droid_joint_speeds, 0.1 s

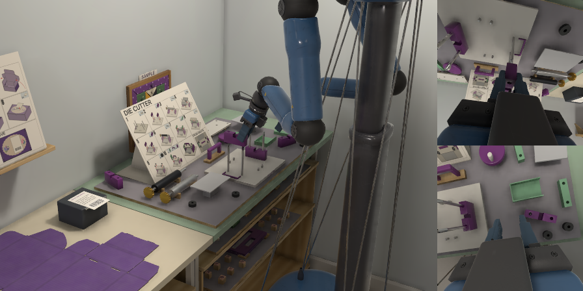R joints 1 -38 123 1 -55 -2, 307 -217 126, 50 0 -87, 0 -100 0, 38. L joints -41 -26 129 -16 -85 -140, 318 88 184, 41 0 -91, 0 100 0, 21. Torso joints 831. Base. Camera -625 1845 1001, 47 -79 -39, -86 -52 1

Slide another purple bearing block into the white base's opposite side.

[0.00, 0.00, 0.00, 0.00, 0.00, 0.00, 0.59, 0.01, 0.00, -0.08, 0.00, 0.08, 0.01, 1.00, 0.000, 0.000, 0.000, 0.00]
